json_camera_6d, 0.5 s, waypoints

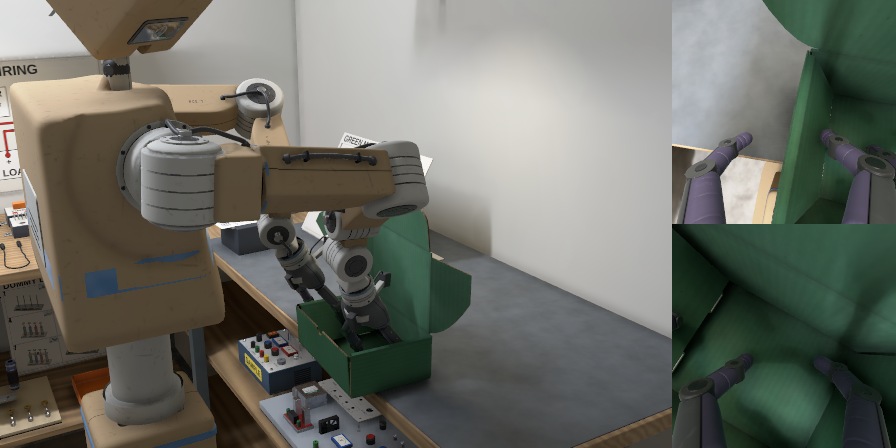R 78 241 1345, 25 80 55, 79 16 -60, 70, tips 0 -43 146, 0 43 147. L -16 175 1467, 39 73 55, 63 23 -75, 78, tips 0 50 146, 0 -45 147. Base. Camera 659, -2 -95 -30
{"right": {"position": [0.078, 0.241, 1.345], "rotation": [0.564, -0.583, 0.585, 0.786, 0.161, -0.597], "gripper": 0.070, "thumb": [0.000, -0.043, 0.146], "index": [0.000, 0.043, 0.147]}, "left": {"position": [-0.016, 0.175, 1.467], "rotation": [0.674, -0.640, 0.369, 0.625, 0.228, -0.746], "gripper": 0.078, "thumb": [0.000, 0.050, 0.146], "index": [0.000, -0.045, 0.147]}, "base": [0.000, 0.000, 0.000]}

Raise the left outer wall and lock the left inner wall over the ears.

{"right": {"position": [0.077, 0.248, 1.346], "rotation": [0.565, -0.576, 0.591, 0.788, 0.167, -0.592], "gripper": 0.068, "thumb": [0.000, -0.043, 0.146], "index": [0.000, 0.042, 0.148]}, "left": {"position": [0.009, 0.183, 1.479], "rotation": [0.623, -0.779, 0.072, 0.433, 0.266, -0.861], "gripper": 0.076, "thumb": [0.000, 0.046, 0.146], "index": [0.000, -0.046, 0.147]}, "base": [0.000, 0.000, 0.000]}
